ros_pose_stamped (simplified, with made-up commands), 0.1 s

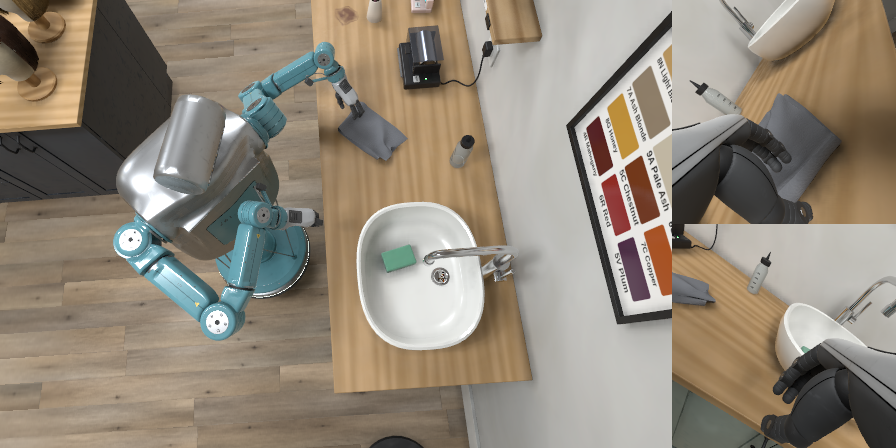R 313 116 1046, -7 12 -99, 76 65 2, 25, tips 15 26 124, 21 66 125, 4 67 125. L 112 544 919, 6 1 -100, -100 3 -6, 48, tips 15 -15 124, 21 -79 126, 4 -78 125. Camera 671 -85 2260, -22 20 -95, 75 66 -4
right_pose: {position: {x: 0.3126, y: 0.1161, z: 1.0462}, orientation: {x: -0.417, y: -0.906, z: -0.039, w: 0.057}}
right_gripper: {position: 0.0251}
right_thumb: {thumb_x: 0.0149, thumb_y: 0.0264, thumb_z: 0.1242}
right_index: {index_x: 0.0212, index_y: 0.0664, index_z: 0.1254}
right_middle: {middle_x: 0.0044, middle_y: 0.0665, middle_z: 0.1249}
left_pose: {position: {x: 0.1124, y: 0.5445, z: 0.9192}, orientation: {x: -0.694, y: 0.719, z: -0.019, w: 0.025}}
left_gripper: {position: 0.0485}
left_thumb: {thumb_x: 0.0148, thumb_y: -0.0150, thumb_z: 0.1242}
left_index: {index_x: 0.0210, index_y: -0.0786, index_z: 0.1255}
left_middle: {middle_x: 0.0037, middle_y: -0.0783, middle_z: 0.1251}

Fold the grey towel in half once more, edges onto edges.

right_pose: {position: {x: 0.3126, y: 0.1160, z: 1.0462}, orientation: {x: -0.417, y: -0.906, z: -0.039, w: 0.057}}
right_gripper: {position: 0.0253}
right_thumb: {thumb_x: 0.0149, thumb_y: 0.0263, thumb_z: 0.1240}
right_index: {index_x: 0.0212, index_y: 0.0669, index_z: 0.1250}
right_middle: {middle_x: 0.0044, middle_y: 0.0670, middle_z: 0.1249}
left_pose: {position: {x: 0.1134, y: 0.5444, z: 0.9142}, orientation: {x: -0.695, y: 0.719, z: -0.019, w: 0.025}}
left_gripper: {position: 0.0487}
left_thumb: {thumb_x: 0.0149, thumb_y: -0.0150, thumb_z: 0.1242}
left_index: {index_x: 0.0212, index_y: -0.0787, index_z: 0.1248}
left_middle: {middle_x: 0.0036, middle_y: -0.0783, middle_z: 0.1251}
